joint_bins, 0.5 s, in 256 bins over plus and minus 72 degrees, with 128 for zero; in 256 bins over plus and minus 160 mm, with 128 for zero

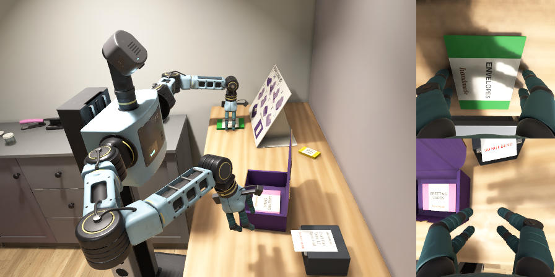R joints 96 68 -94 128 -98 72 -29, 447 -196 976, 31 17 -94, 3 -99 -17, 40, tips 19 -28 131, 19 28 131, -19 28 131, -19 -28 131. L joints 112 107 -120 89 -97 86 -99, 286 612 866, -9 -1 -100, 12 -99 0, 112, tips 18 69 129, 19 -69 129, -19 -69 129, -19 69 129. Torso joints 684. Base. Camera 526 -848 1643, -21 84 -51, 98 19 -9

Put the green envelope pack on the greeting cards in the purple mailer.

128 128 128 128 128 128 128 92 128 128 128 128 128 128 128 128 128 128 128 128 128 128 128 128 128 128 128 231 128 117 129 128 134 130 128 137 129 128 118 130 128 128 128 128
